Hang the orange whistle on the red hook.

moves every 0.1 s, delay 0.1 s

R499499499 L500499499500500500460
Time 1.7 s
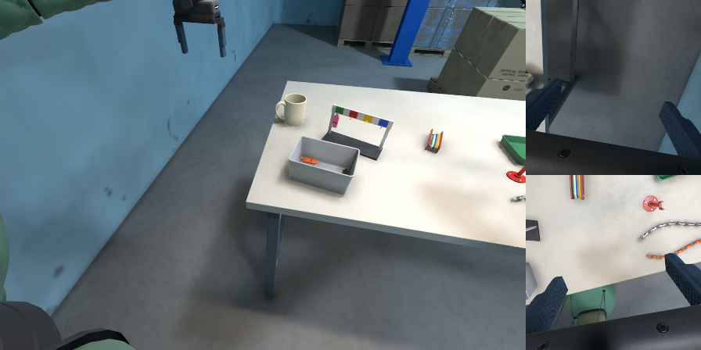C545 R655540378500600500596500473110e680507255 L458561441500600500404500527110e365524356

L505500495500503500460
R500498499 L513503490500509500460
L521506485500513500460
L526508481500516500460
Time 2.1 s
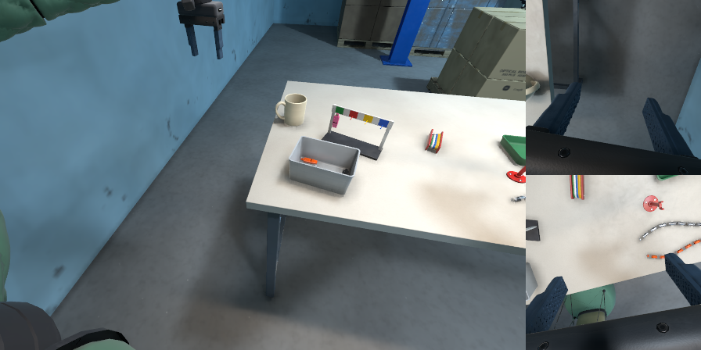C545 R655540378500600500596500473110e680507255 L462562438500600500407500536070e366524357

L528509480500518500500e513504510
L529510480500518499500e514502510
L529510480500518499500
L528510480500517500500
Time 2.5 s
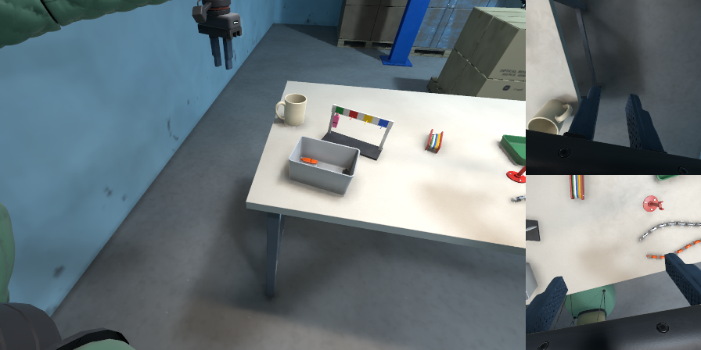C545 R655540378500600500596500473110e680507255 L475567430500600500419500559030e369525359

L528511480500518500500
L528512480500518500500e518504512
L528512480500518500500e519503512
L528511480500518500500e520505513
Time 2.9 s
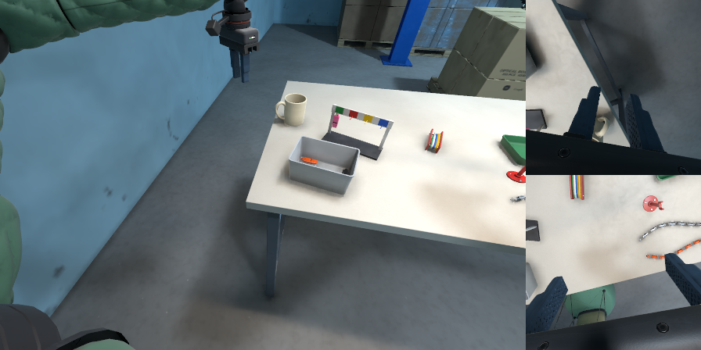C545 R655540378500600500596500473110e680507255 L487572421500600500438499578030e374526363

L529512479500518499500e520507513
L528513480500518499500e521507513
L527514481499517500500e522507513
R498498499 L529514480500518500500
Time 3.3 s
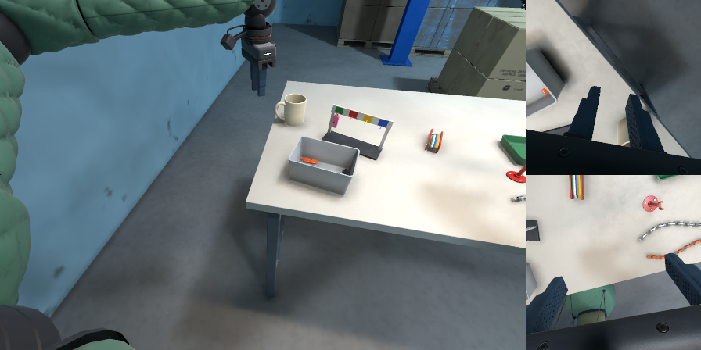C544 R655540378500600500596500473110e680507255 L500578413500600500462500592030e380528367

L528514480500518500500
L528515479500518500500
L527516480500518499500
L528516480500518499500e526508512
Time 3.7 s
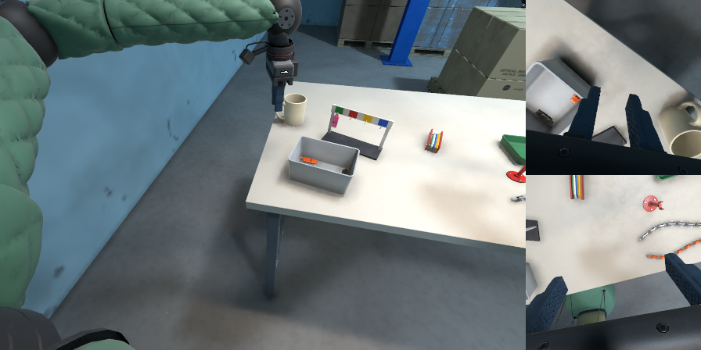C545 R654540378500600500596500473110e680507255 L513585404499600500488500599030e389530372

L528517480500518500500e527507512
L528517480500518500500e528510512
L528518480500518499500e530513512
L527517481500517499500e530513511
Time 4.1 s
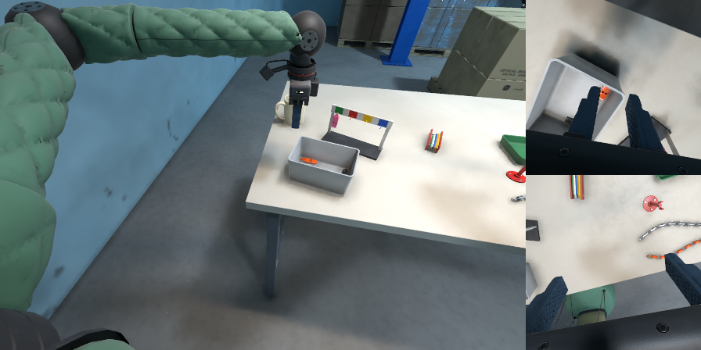C544 R654540378500600500596500473110e679507255 L525593396500600500515500599030e399533376

L524516482500516500500e528512510
L520513485500513500500e524510508
L511507491500508499500
L504502496
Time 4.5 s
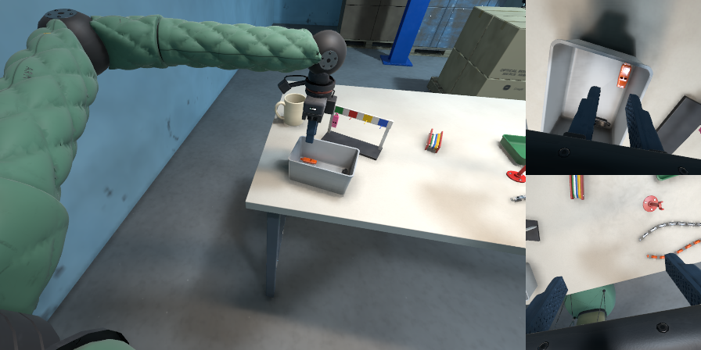C545 R654540378500600500596500473110e679507255 L535600389500600500537500593030e409536380

hold
hold
hold
L499499499
hold
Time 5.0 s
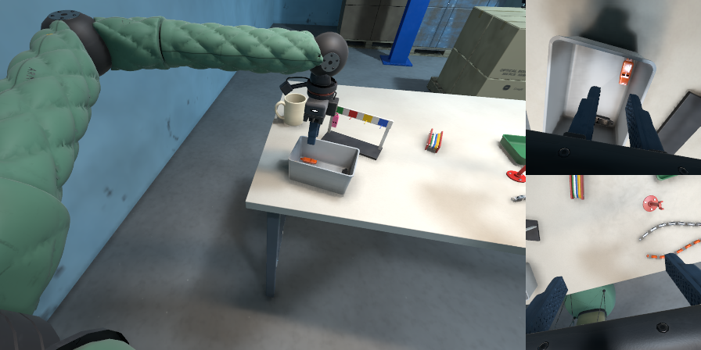C545 R654540378500600500596500473110e679507255 L536600389500600500537500593030e410537380

L498498498
hold
hold
hold
L499510501500499500500
